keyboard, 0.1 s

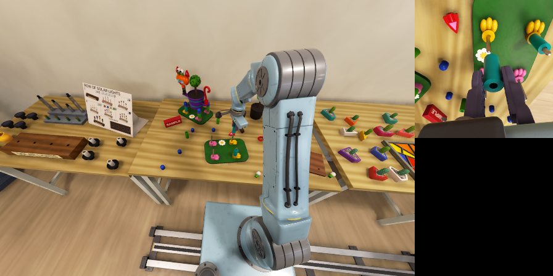R 144 533 520, 0 100 1, 34 1 -94, 20. Base. Camera 693, 0 78 63, 100 0 0

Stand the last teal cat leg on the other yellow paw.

> f3 w1 x10
